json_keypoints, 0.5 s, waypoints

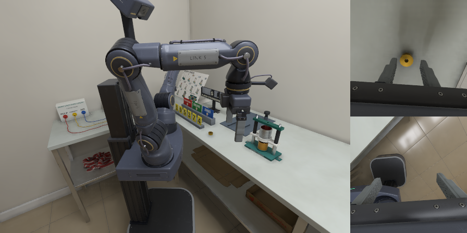R 364 -315 315, 0 0 -100, 0 -100 0, 110. L 41 763 41, 0 0 -100, 83 56 0, 46. Base. Camera 226 -788 588, -9 90 -43, 100 7 -6
{"right": {"points": [364.2, -314.7, 434.6, 364.1, -249.7, 314.6, 364.0, -379.7, 314.6]}, "left": {"points": [41.6, 763.5, 161.0, 68.3, 781.8, 40.8, 14.0, 744.8, 41.1]}, "base": [0.0, 0.0, 0.000]}

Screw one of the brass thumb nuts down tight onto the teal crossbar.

{"right": {"points": [364.2, -315.0, 434.6, 364.1, -249.8, 314.7, 364.0, -379.8, 314.5]}, "left": {"points": [38.6, 760.2, 134.2, 65.3, 778.4, 14.0, 10.9, 741.4, 14.3]}, "base": [0.1, -0.2, 0.000]}
